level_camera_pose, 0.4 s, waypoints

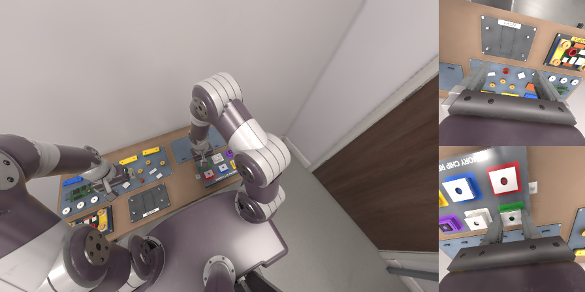R -80 689 355, 0 100 0, -90 0 -43, 39. L -366 580 188, 0 100 0, -90 0 -43, 94. Base. Camera 744, 0 84 55, 100 0 0
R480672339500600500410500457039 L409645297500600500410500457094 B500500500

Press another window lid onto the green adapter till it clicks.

R480676339500600500410500457028
